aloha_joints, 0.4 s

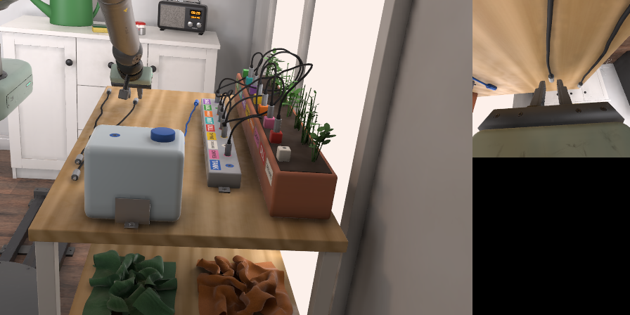R joints 36 63 56 130 -48 4 138, 409 238 41, 3 70 -71, -100 4 0, 23. Torso joints 516. Base. Camera 540 -1276 470, 12 92 -37, 99 -9 10
[0.632, 1.096, 0.977, 2.268, -0.845, 0.065, 2.411, 0.20, 0.516, 0.000, 0.000, 0.000]

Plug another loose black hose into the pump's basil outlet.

[0.490, 1.096, 0.889, 2.228, -0.808, -0.025, 2.430, 0.20, 0.516, 0.000, 0.000, 0.000]
